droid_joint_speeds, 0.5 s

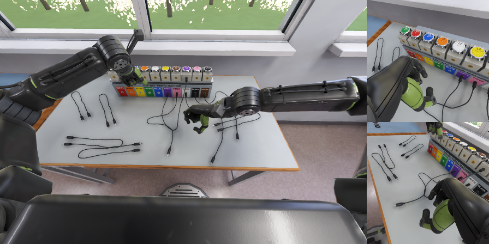R joints 101 47 -113 129 72 -30 58, 353 -24 145, -27 33 -90, 76 65 1, 13, tips 17 27 106, 17 67 108, 7 43 74, -10 41 66, -21 39 59. L joints 80 46 -72 107 55 -91 114, 549 191 198, 17 -40 -90, -65 -73 20, 13, tips 17 -27 107, 18 -67 107, 6 -43 74, -10 -40 66, -21 -39 60. Torso joints 453. Base. Head 1 56. Camera 95 1 560, 56 1 -83, 2 -100 0

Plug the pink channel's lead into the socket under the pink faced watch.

[-0.22, -0.58, -0.03, -0.46, 0.73, 0.16, -1.09, 0.86, 0.000, 0.000, 0.000, 0.000, 0.000, 0.000, 0.000, 0.000, 0.000, 0.000, 0.000, 0.000, 0.000, 0.000, 0.000, -0.23, 0.89, 0.13, 0.28, 0.21, 0.82, -1.03, 0.86, 0.000, 0.000, 0.000, 0.000, 0.000, 0.000, 0.000, 0.000, 0.000, 0.000, 0.000, 0.000, 0.000, 0.000, 0.000, 0.001, 0.000, 0.000, 0.000, 0.00, 0.00]
